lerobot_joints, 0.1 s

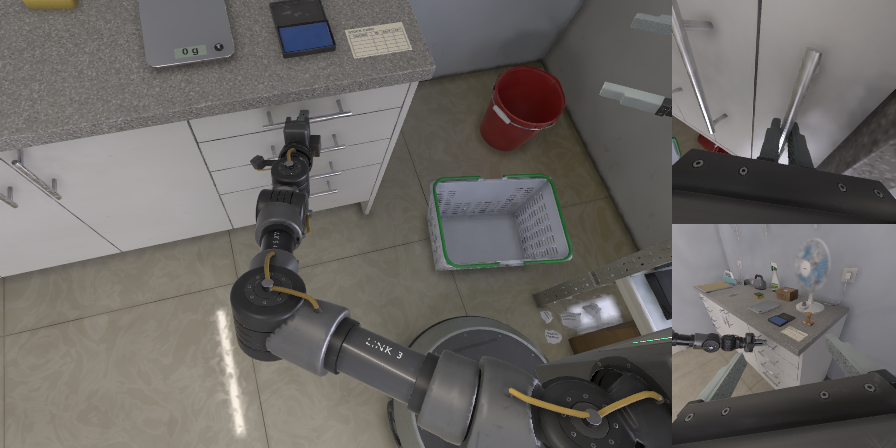R joints 92 24 -49 136 -84 -36 -44, 505 -15 399, 69 67 -26, 72 -66 20, 110. L joints 67 54 -100 75 10 -2 2, 737 396 33, 87 -33 -36, 38 0 93, 12. Torso joints 632. Camera 190 528 860, 33 -15 -93, -25 -97 7
{"right_j1.pos": 92.2, "right_j2.pos": 24.2, "right_j3.pos": -49.2, "right_j4.pos": 136.2, "right_j5.pos": -83.7, "right_j6.pos": -36.0, "right_j7.pos": -43.9, "right_grip.pos": 100, "left_j1.pos": 67.2, "left_j2.pos": 53.9, "left_j3.pos": -100.0, "left_j4.pos": 75.2, "left_j5.pos": 10.3, "left_j6.pos": -2.1, "left_j7.pos": 2.4, "left_grip.pos": 11, "t1.pos": 632.4}

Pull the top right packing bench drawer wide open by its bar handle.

{"right_j1.pos": 92.4, "right_j2.pos": 24.2, "right_j3.pos": -49.2, "right_j4.pos": 136.4, "right_j5.pos": -83.8, "right_j6.pos": -36.0, "right_j7.pos": -43.6, "right_grip.pos": 100, "left_j1.pos": 67.0, "left_j2.pos": 54.5, "left_j3.pos": -100.0, "left_j4.pos": 76.5, "left_j5.pos": 10.5, "left_j6.pos": -2.8, "left_j7.pos": 2.1, "left_grip.pos": 0, "t1.pos": 632.3}
